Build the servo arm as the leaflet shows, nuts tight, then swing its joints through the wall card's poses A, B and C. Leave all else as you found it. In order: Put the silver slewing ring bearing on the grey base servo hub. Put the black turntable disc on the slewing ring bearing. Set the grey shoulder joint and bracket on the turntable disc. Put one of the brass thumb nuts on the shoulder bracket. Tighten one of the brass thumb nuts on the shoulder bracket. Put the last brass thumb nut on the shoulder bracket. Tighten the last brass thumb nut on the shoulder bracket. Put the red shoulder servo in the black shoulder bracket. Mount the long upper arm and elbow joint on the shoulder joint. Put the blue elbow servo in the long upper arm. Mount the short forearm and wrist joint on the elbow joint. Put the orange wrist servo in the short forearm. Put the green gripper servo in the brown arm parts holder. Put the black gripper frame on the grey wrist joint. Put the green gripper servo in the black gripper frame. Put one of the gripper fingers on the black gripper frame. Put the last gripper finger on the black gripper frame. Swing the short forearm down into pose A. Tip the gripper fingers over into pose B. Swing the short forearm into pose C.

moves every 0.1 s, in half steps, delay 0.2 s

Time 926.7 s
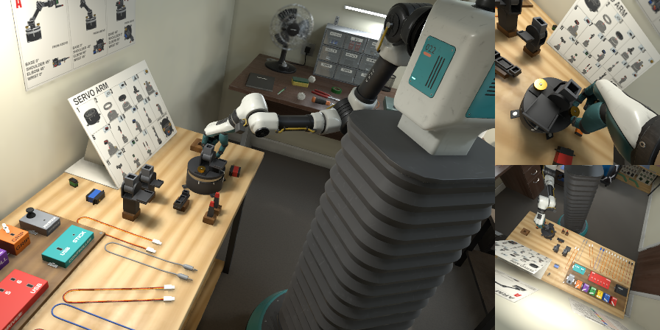C532 R498662512499600503402498519010t512529624i517562625m506545574r490540566l479540559e602611516

Rt500495500i500505500
Rt495497500i504503500
Rt490501500i510499500
Rt486505500i513495500
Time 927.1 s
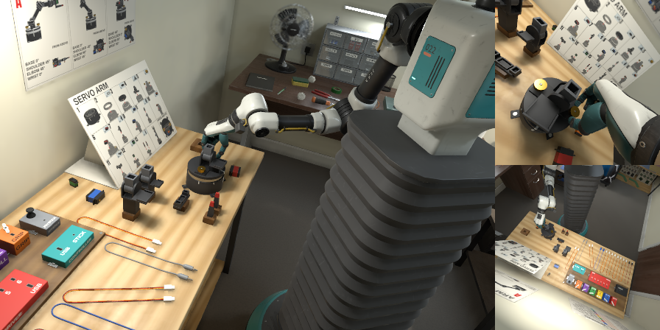C532 R498662512499600503402498519017t514524624i516567625m506545574r490540566l479540559e602611516

Rt488507500i512493500
Rt495508500i505492500
Rt504511499i498490498
Rt510513498i493487496
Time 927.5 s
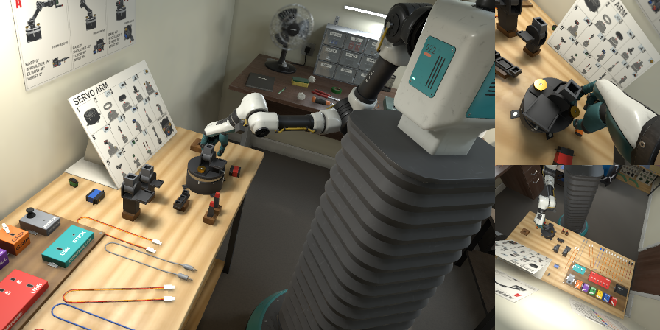C532 R498662512499600503402498519009t499529624i531562625m506545574r490540566l479540559e602611516

Rt511508500
Ri494492497
Rt510507499
Rt511507498i494492497
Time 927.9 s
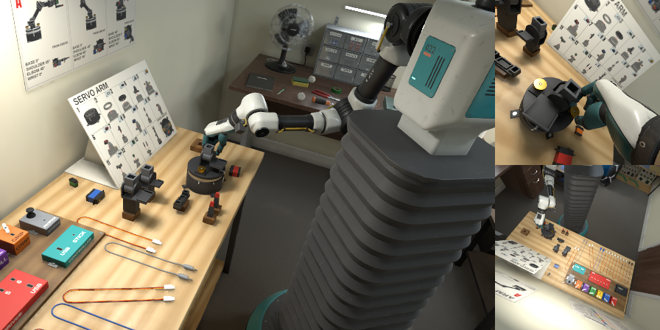C532 R498662512499600503402498519001t503534624i528557625m506545574r490540566l479540559e602611516

Rt512508497
Rt513508497i495492496
Rt513510497i495491496
Rt512511497i495490496
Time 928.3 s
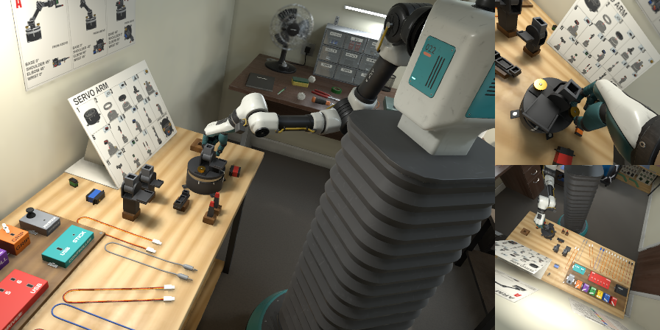C532 R498662512499600503402498519006t505531624i524559625m506545574r490540566l479540559e602611516

Rt511512497i496489496
Rt505499500i496501500
Rt503497500i498504500
Rt501495500i499505500
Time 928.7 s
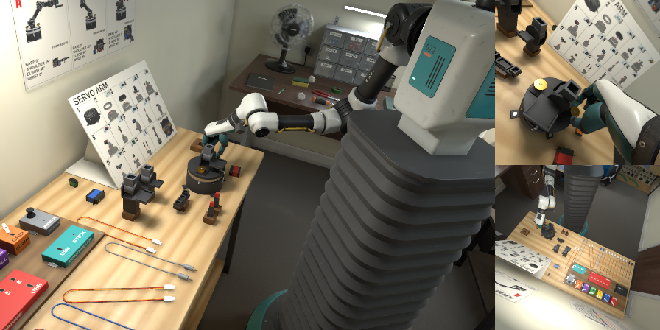C532 R498662512499600503402498519010t513529625i517562625m506545574r490540566l479540559e602611516

Rt498496500i502504500
Rt492499500i508501500
Rt487504500i513497500
Rt486507500i513493500
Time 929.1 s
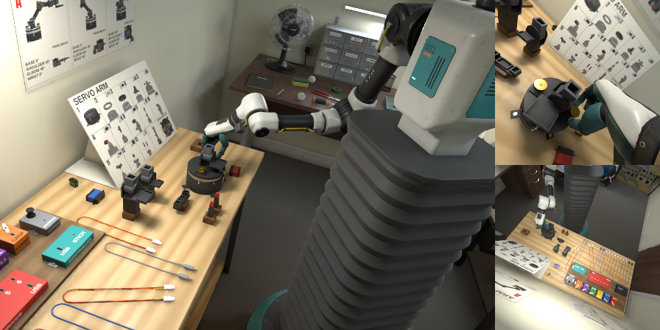C532 R498662512499600503402498519017t514524625i517567625m506545574r490540566l479540559e602611516

Rt492508499i508492499
Rt501510499i500491498
Rt508512499i494488497
Rt510512499i493487497
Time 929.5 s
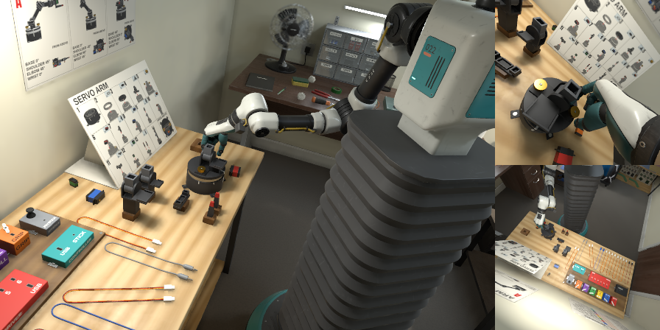C532 R498662512499600503402498519005t500533624i531560625m506545574r490540566l479540559e602611516

Rt510507500i494492498
Rt510507499
Rt511507498i495492496
Rt512507498i495492496
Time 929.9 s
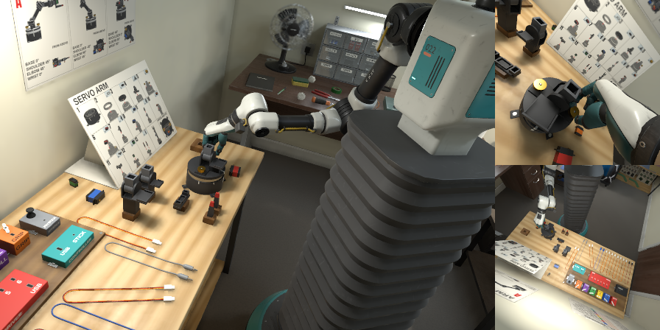C532 R498662512499600503402498519002t502534625i527557625m506545574r490540566l479540559e602611516

Rt512508498i494492496
Rt513509497i494492496
Rt513511497i495491496
Ri496489496
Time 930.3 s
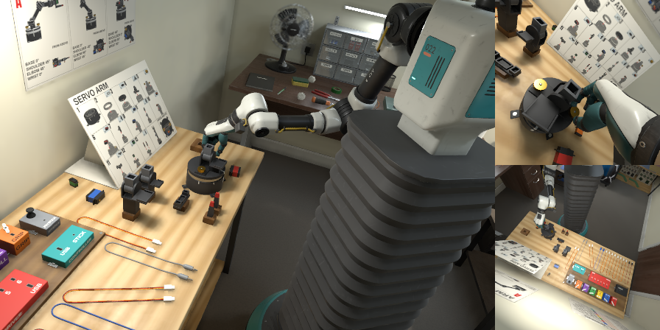C532 R498662512499600503402498519008t507530624i521561625m506545574r490540566l479540559e602611516

Rt509513496
Rt503498500i498502500
Rt502495500i500505500
Rt500495500i501505500
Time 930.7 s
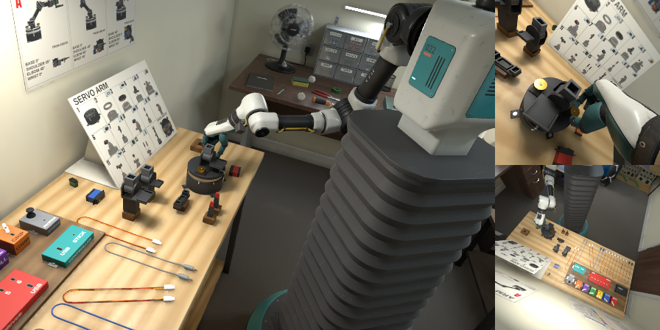C532 R498662512499600503402498519010t514529625i515563625m506545574r490540566l479540559e602611516

Rt494497500i505503500
Rt489502500i511498500
Rt486506500i514494500
Rt489508500i510492500
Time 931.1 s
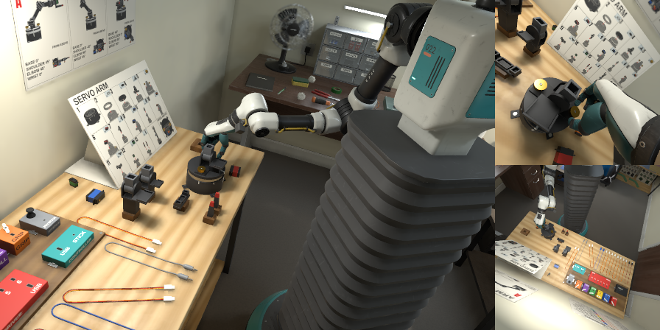C532 R498662512499600503402498519017t509524625i521567625m506545574r490540566l479540559e602611516

Rt497509499i503492499
Rt505511499i496489498
Rt510512498i493487496
Rt511507499
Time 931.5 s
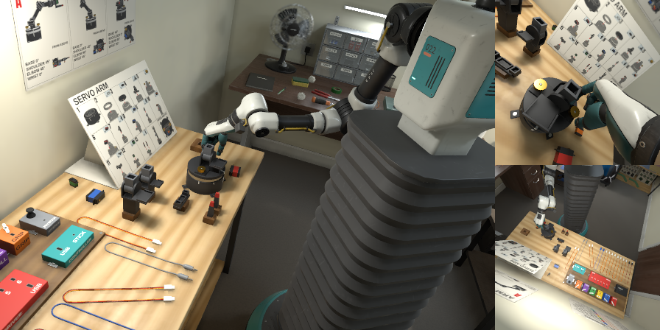C532 R498662512499600503402498519004t500533624i530559625m506545574r490540566l479540559e602611516

Ri495492497
Rt511507499i495492497
Ri494492496
Rt512508498i494492496
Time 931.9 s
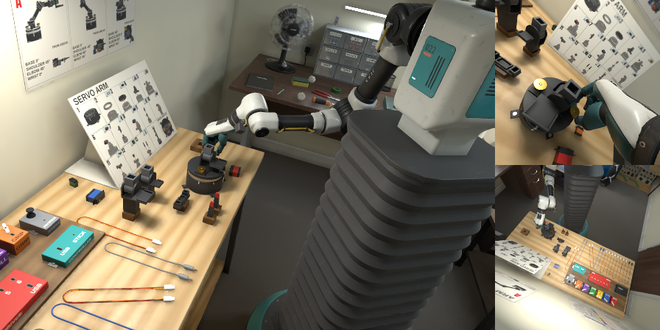C532 R498662512499600503402498519003t503533624i527557625m506545574r490540566l479540559e602611516

Rt513509497i494492496
Rt513510497i495491496
Rt512511496i495490496
hold
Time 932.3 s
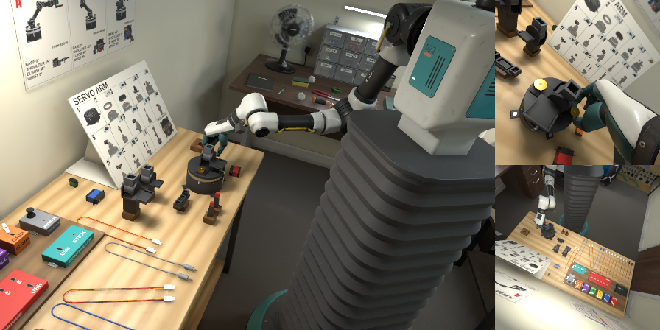C532 R498662512499600503402498519008t508530624i521561625m506545574r490540566l479540559e602611516

Rt504499500i497501500
Rt502496500i499504500
Rt501495500i500505500
Rt497497500i503504500
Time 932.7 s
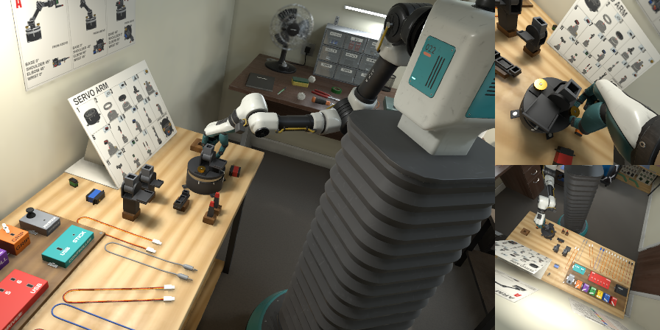C532 R498662512499600503402498519012t514528624i516563625m506545574r490540566l479540559e602611516

Rt491500500i509500500
Rt486505500i513496500
Rt486507500i512493500
Rt494508500i506492500
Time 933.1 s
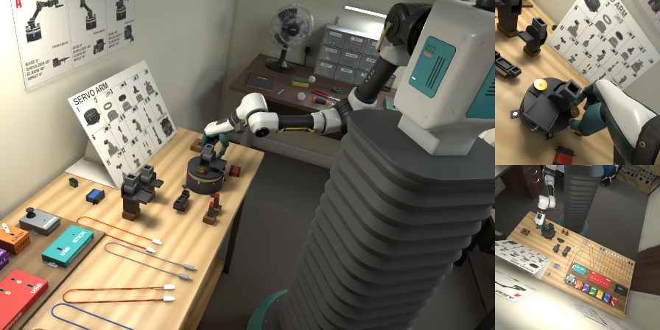C532 R498662512499600503402498519016t509525624i522567625m506545574r490540566l479540559e602611516

Rt503510499i499490498
Rt509512499i493487497
Rt510512498i493487496
Rt510507499i495492497
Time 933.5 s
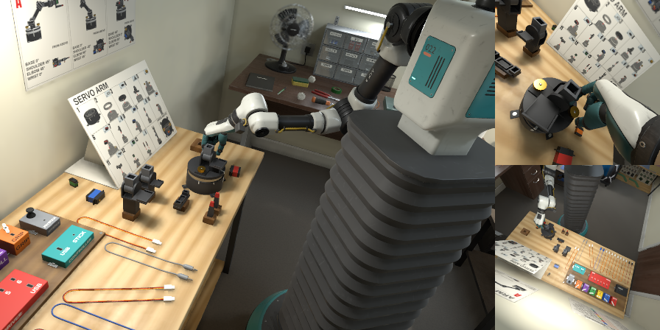C532 R498662512499600503402499519002t501534624i529557625m506545574r490540566l479540559e602611516

Rt510507499i495492497
Rt511507498i494492496
Rt512507498i494492496
Rt512508498i494492496
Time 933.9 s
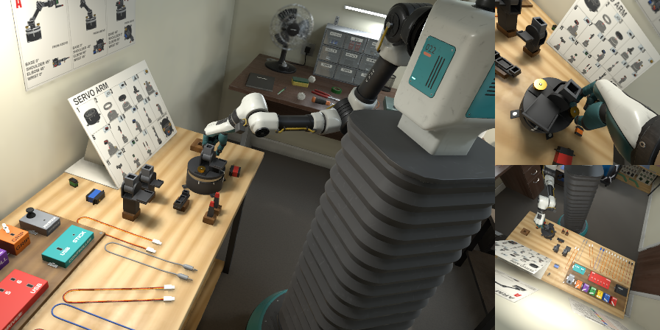C532 R498662512499600503402498519003t503534624i526557625m506545574r490540566l479540559e602611516

Rt513510497i495491496
Rt512511497i495490496
Rt511512496
hold
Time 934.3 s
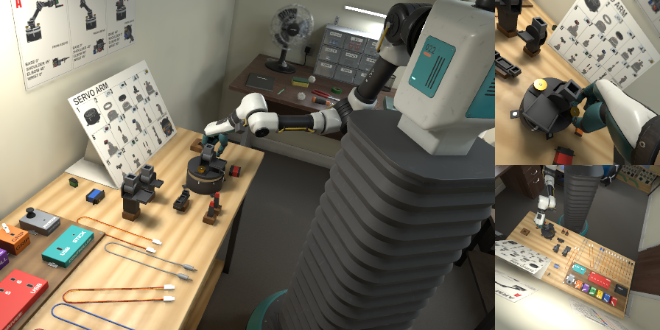C532 R498662512499600503402498519009t509530624i520561625m506545574r490540566l479540559e602611516

Rt503498500i498503500
Rt501495500i499506500
Rt499495500i501505500
Rt493498500i506502500
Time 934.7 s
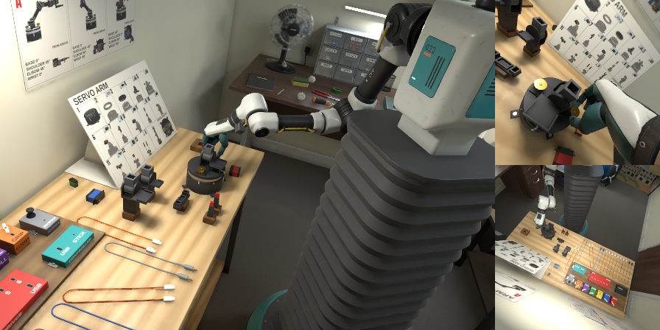C532 R498662512499600503402498519012t515527624i516564625m506545574r490540566l479540559e602611516

Rt488503500i512497500
Rt486507500i514494500
Rt490508500i509493500
Rt498509500i501491499
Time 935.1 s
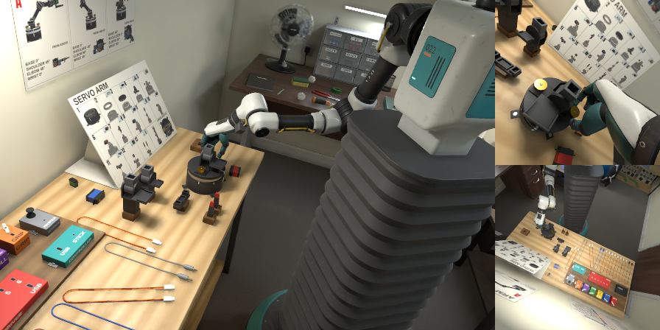C532 R498662512499600503402498519015t506526624i525565625m506545574r490540566l479540559e602611516

Rt507511499i495488497
Rt511512498i493486496
Rt511507499i495492497
Ri495492497
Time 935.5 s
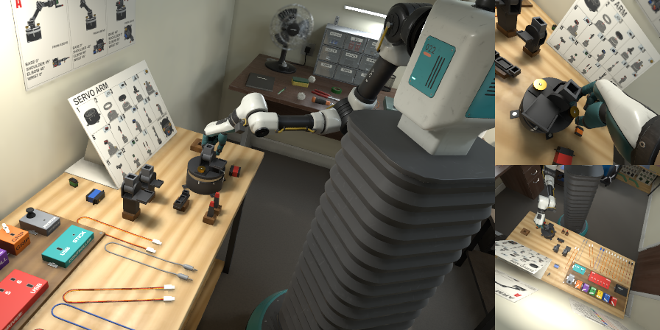C532 R498662512499600503402499519001t501535624i529556625m506545574r490540566l479540559e602611516

Rt511507499i495492497
Rt512507498i494492496
Rt512508498i493492496
Rt513509497i494492496
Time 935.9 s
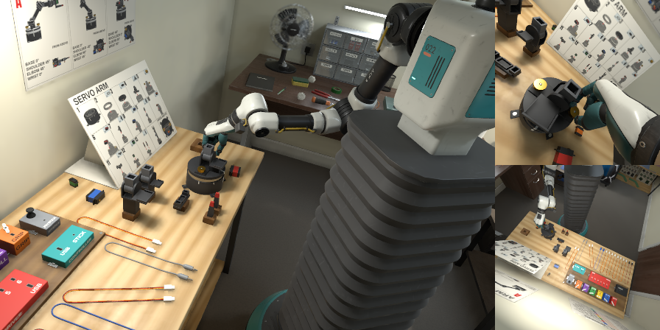C532 R498662512499600503402498519003t504533624i526558625m506545574r490540566l479540559e602611516

Rt513510497i495491496
Rt513510497i496490496
hold
Rt508497500i497503500
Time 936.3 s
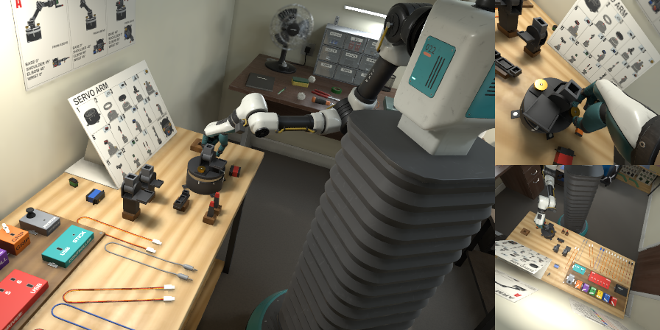C532 R498662512499600503402498519008t507530624i519561625m506545574r490540566l479540559e602611516

Rt507495500i498506500
Rt505495500i499506500
Rt497498500i503503500
Rt490501500i510499500
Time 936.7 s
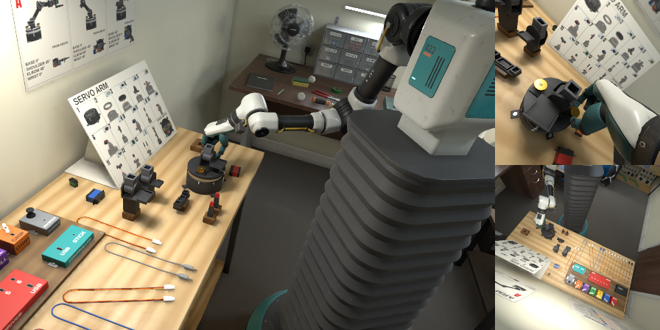C532 R498662512499600503402498519014t514526624i516565625m506545574r490540566l479540559e602611516

Rt486505500i513495500
Rt488507500i512493500
Rt495508500i505492499
Rt504511500i498490499
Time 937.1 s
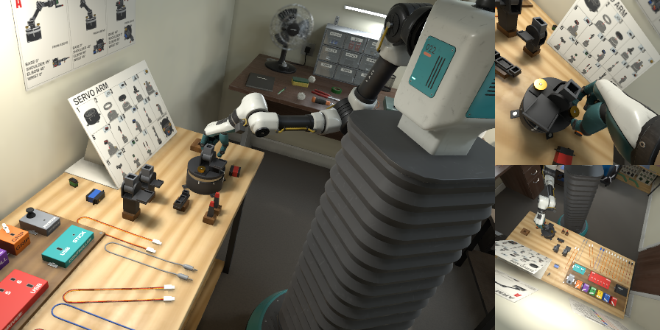C532 R498662512499600503402498519012t503527624i528564625m506545574r490540566l479540559e602611516

Rt509513499i493487497
Rt511508500
Ri495492497
Rt511506499i494492497
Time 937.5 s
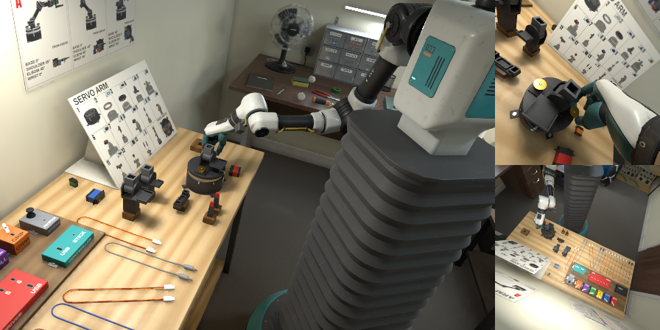C532 R498662512499600503402498519001t501535624i528556625m506545574r490540566l479540559e602611516

Rt512507498i494492496
Rt513507498i494492496
Rt514508498i494492496
Rt514509497i494491496
Rt515510497i495491496
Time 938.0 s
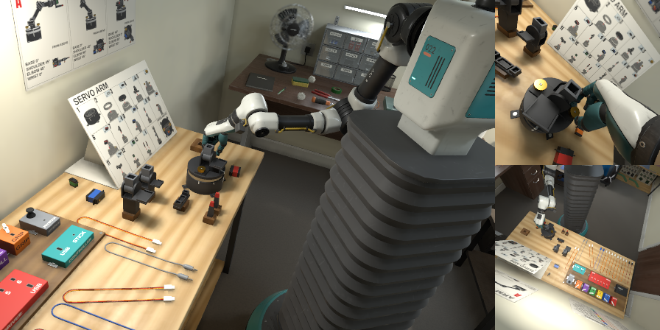C532 R498662512499600503402498519005t503532624i524559625m506545574r490540566l479540559e602611516

hold
Rt507498500i496502500
Rt506496500i497504500
Rt505494500i498506500
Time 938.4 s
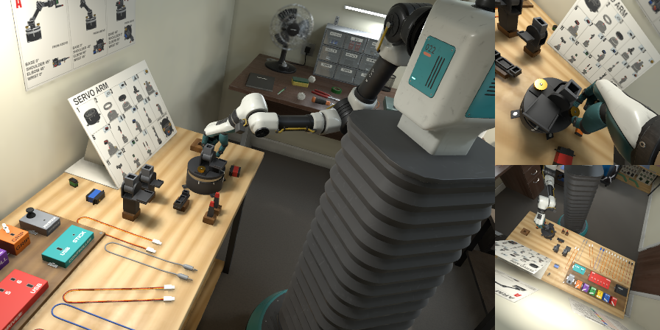C532 R498662512499600503402498519008t509530624i517562625m506545574r490540566l479540559e602611516

Rt500497500i502504500
Rt493499500i508501500
Rt488504500i513496500
Rt486507500i513493500
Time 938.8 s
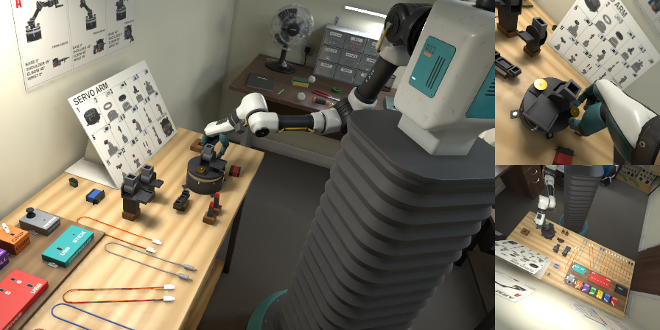C532 R498662512499600503402498519017t512524624i518568625m506545574r490540566l479540559e602611516

Rt492508500i508492499
Rt500510500i500491499
Rt508512499i494488497
Rt510512499i492487497
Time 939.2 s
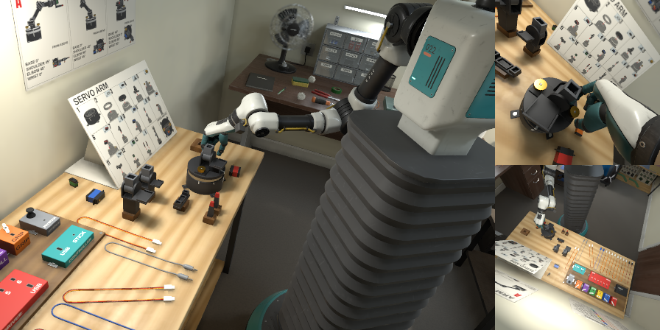C532 R498662512499600503402498519007t499531624i531561625m506545574r490540566l479540559e602611516

Rt511507499i495492497
Ri495492497
Rt512506499i495492496
Rt513507498i494492496
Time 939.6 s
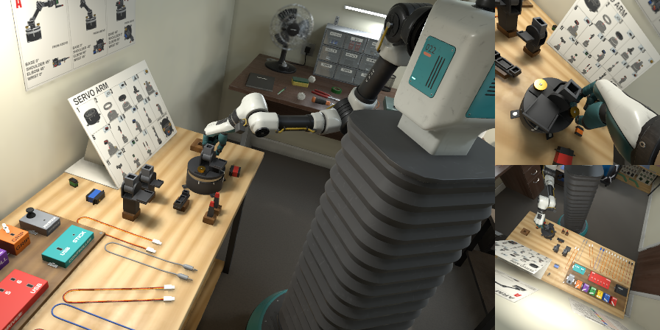C532 R498662512499600503402498519001t501535624i527557625m506545574r490540566l479540559e602611516

Rt514507498i494492496
Rt514508498i494491496
Rt515508498i495491496
Rt515509498
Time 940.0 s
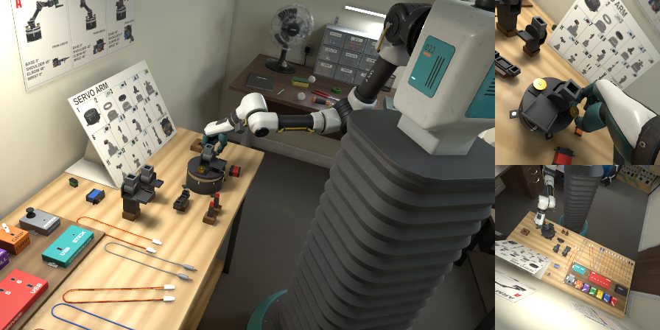C532 R498662513499600503402498519005t504533623i520561625m506545574r490540566l479540559e602611517

Ri498490497
Rt510495501i497503500
Rt506494500i498506500
Ri500505500
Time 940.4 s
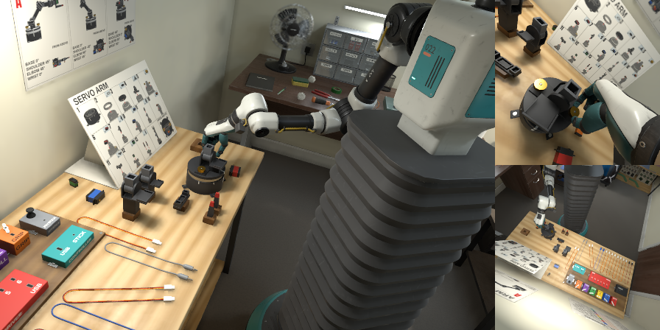C532 R498662512499600503402498519010t510529624i516563625m506545574r490540566l479540559e602611516

Rt496498500i505503500
Rt489502500i511498500
Rt486506500i514494500
Rt489508500i510492500
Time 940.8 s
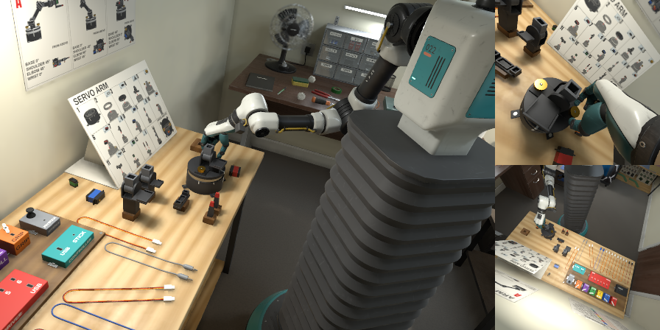C532 R498662512499600503402498519016t509525624i521567625m506545574r490540566l479540559e602611516

Rt497509500i503492499
Rt505511500i496489498
Rt510512498i493487496
Rt511507499i494491497
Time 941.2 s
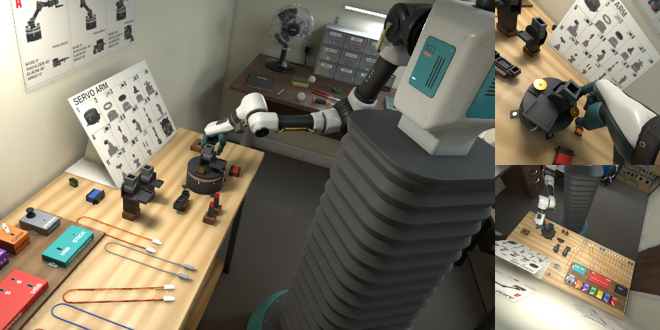C532 R498662512499600503402498519002t501534624i529557625m506545574r490540566l479540559e602611516

hold
Rt512506499i495492497
Ri495492497
Rt514507498i494492496
Rt515508498i494492496
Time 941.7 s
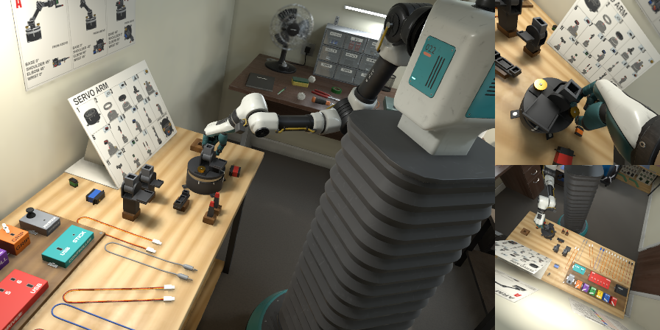C532 R498662512499600503402498519002t502534624i526558625m506545574r490540566l479540559e602611516

Rt515508498i494491496
Ri495491496
Rt515509498
Rt511509498i499490497
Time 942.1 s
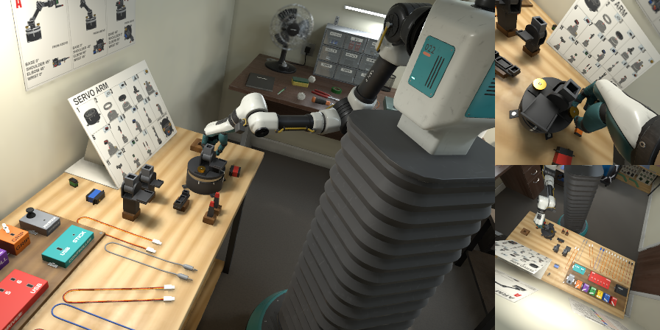C532 R498662513499600504402498519006t504532623i518561625m506545574r490540566l479540559e602611517

Rt511502500i499497499
Rt511494501i499504500
Rt509493501i499506500
hold
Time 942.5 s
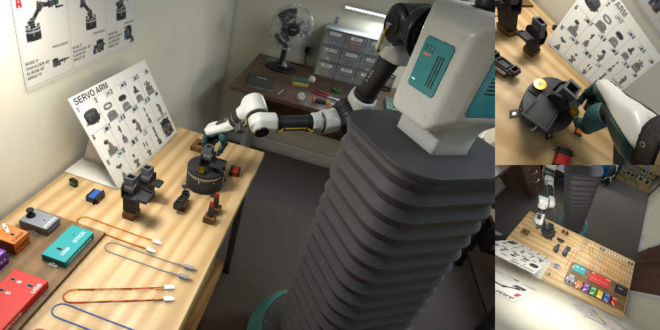C532 R498662512499600503402498519011t511528624i516563625m506545574r490540566l479540559e602611516

hold
hold
hold
hold
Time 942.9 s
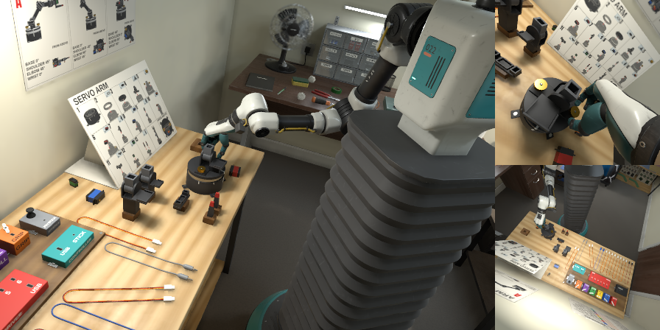C532 R498662512499600503402498519017t515524624i515568625m506544575r490540566l478539559e602611516

Rt500501500i499501500m500499500l500499500
hold
Rt501500500i499502500
R502500499496500499500t500499500i500502500
R502500499492500498500
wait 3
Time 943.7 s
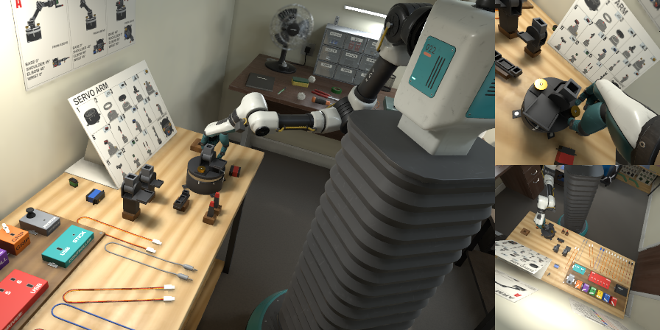C532 R498662512500600500402500519019t515523624i515570625m506544574r490540566l478539559e602610518

Rt500511500i500490500
Rt500512500i501489500
Rt500511500i501489500
Rt501508497i501493497m500500499r500500499
Rt502518493i503483493m500500497r500500497l501500497
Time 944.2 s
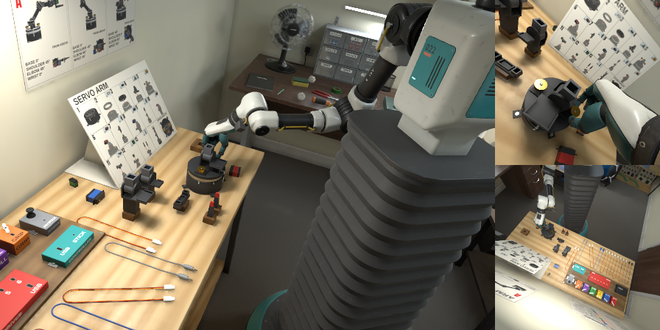C532 R498662512500600500402500519010t515529625i515565626m506544574r490540566l478539559e602610518

Rt503526489i504476489
R500498498500504500500m500500497r500500497
R500496498500510500500t503527490i504475490m500500497r500500497l501500498
R502496500500516500500m500500497l500500498
